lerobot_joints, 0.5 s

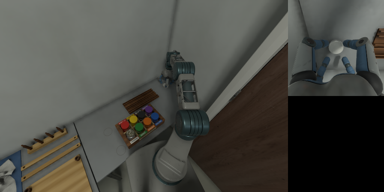R joints 51 -34 63 50 0 66 -81, 666 -289 47, 0 0 -100, 45 89 0, 65, tips 0 -42 157, 42 0 157, 0 42 157, -42 0 157. Torso joints 543. Base. Camera 13 139 760, 61 -20 -77, -31 -95 0
{"j1.pos": 51.3, "j2.pos": -33.7, "j3.pos": 63.2, "j4.pos": 50.4, "j5.pos": 0.1, "j6.pos": 66.5, "j7.pos": -81.2, "grip.pos": 41, "thumb_x.pos": 0.0, "thumb_y.pos": -42.4, "thumb_z.pos": 157.0, "index_x.pos": 42.0, "index_y.pos": 0.0, "index_z.pos": 157.2, "middle_x.pos": 0.0, "middle_y.pos": 42.0, "middle_z.pos": 157.4, "ring_x.pos": -42.4, "ring_y.pos": 0.0, "ring_z.pos": 157.5, "t1.pos": 542.8, "forward.pos": 0.0, "left.pos": 0.0, "turn_left.pos": 0.0}

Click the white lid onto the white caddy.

{"j1.pos": 51.1, "j2.pos": -33.4, "j3.pos": 66.1, "j4.pos": 50.8, "j5.pos": 0.1, "j6.pos": 63.2, "j7.pos": -81.2, "grip.pos": 35, "thumb_x.pos": 0.0, "thumb_y.pos": -38.4, "thumb_z.pos": 157.0, "index_x.pos": 38.0, "index_y.pos": 0.0, "index_z.pos": 157.2, "middle_x.pos": 0.0, "middle_y.pos": 37.0, "middle_z.pos": 157.4, "ring_x.pos": -37.4, "ring_y.pos": 0.0, "ring_z.pos": 157.5, "t1.pos": 542.8, "forward.pos": 0.1, "left.pos": 0.0, "turn_left.pos": 0.0}
